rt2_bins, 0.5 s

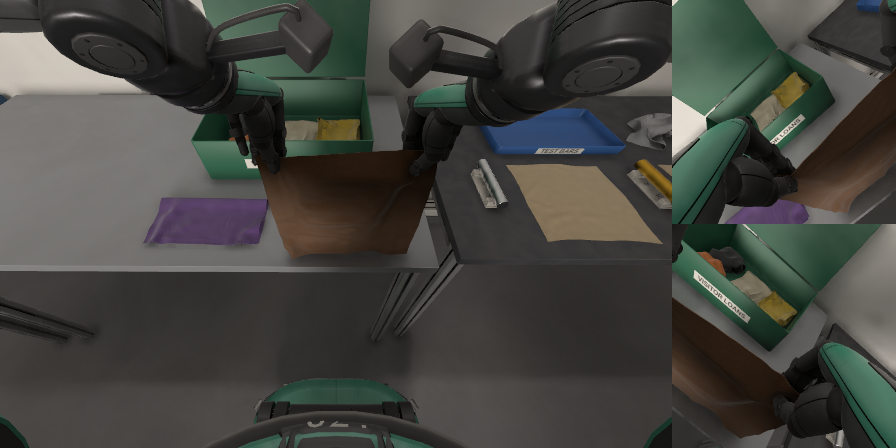R 413 -111 235, -2 6 -100, 99 15 -1, 0, tips 16 46 121, 21 59 124, 4 57 124, -13 55 121, -28 57 109. L 416 83 247, -1 -4 -100, -99 15 0, 0, tips 14 -39 126, 20 -51 126, 5 -49 126, -13 -47 122, -27 -48 109. Base. Head 0 46. Camera 138 0 476, 59 0 -80, 0 -100 0

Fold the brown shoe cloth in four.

0 161 128 111 128 128 128 255 128 128 128 128 128 128 128 128 128 128 128 128 128 128 128 162 128 112 128 128 128 255 128 128 128 128 128 128 128 128 128 128 128 128 128 128 128 128 128 128 128 128
